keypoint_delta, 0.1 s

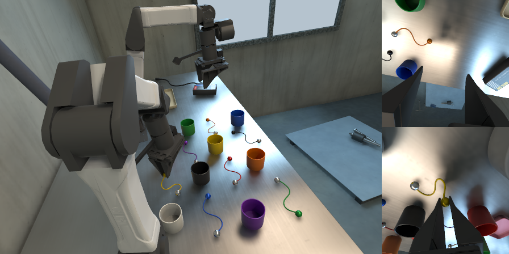R -129 463 455, 8 99 15, -88 0 48, 14. L 6 351 833, 5 100 1, -22 0 97, 75. Camera 507, -6 56 83, 99 11 0

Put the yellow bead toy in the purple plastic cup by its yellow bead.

R514464480492497518509496506 L500500500500500500500500500
